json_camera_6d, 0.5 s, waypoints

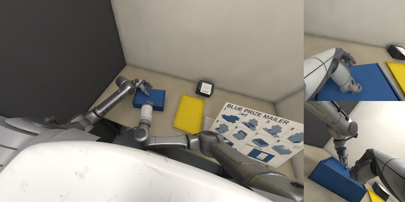R -32 39 685, 10 -14 99, 11 -98 -15, 0, tips 17 43 134, 25 53 135, 6 54 135, -11 55 131. L -17 -82 808, 68 57 46, -15 72 -67, 70, tips 12 -8 134, 25 -94 135, 6 -94 135, -12 -94 132. Base. Head 16 57. Camera 1498, 0 -55 -84
{"right": {"position": [-0.032, 0.039, 0.685], "rotation": [-0.989, -0.125, 0.081, 0.112, -0.982, -0.152], "gripper": 0.000, "thumb": [0.017, 0.043, 0.134], "index": [0.025, 0.053, 0.135], "middle": [0.006, 0.054, 0.135], "ring": [-0.011, 0.055, 0.131]}, "left": {"position": [-0.017, -0.082, 0.808], "rotation": [0.716, -0.387, -0.581, -0.155, 0.724, -0.672], "gripper": 0.070, "thumb": [0.012, -0.008, 0.134], "index": [0.025, -0.094, 0.135], "middle": [0.006, -0.094, 0.135], "ring": [-0.012, -0.094, 0.132]}, "base": [0.000, 0.000, 0.000], "head": [0.287, 0.986]}

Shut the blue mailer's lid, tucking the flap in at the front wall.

{"right": {"position": [-0.030, 0.037, 0.676], "rotation": [-0.989, -0.125, 0.083, 0.112, -0.982, -0.153], "gripper": 0.000, "thumb": [0.018, 0.047, 0.133], "index": [0.025, 0.054, 0.135], "middle": [0.006, 0.054, 0.135], "ring": [-0.011, 0.055, 0.132]}, "left": {"position": [-0.017, -0.088, 0.801], "rotation": [0.712, -0.361, -0.602, -0.155, 0.755, -0.636], "gripper": 0.071, "thumb": [0.011, -0.006, 0.134], "index": [0.025, -0.094, 0.135], "middle": [0.006, -0.094, 0.135], "ring": [-0.012, -0.094, 0.132]}, "base": [0.000, 0.000, 0.000], "head": [0.288, 0.986]}
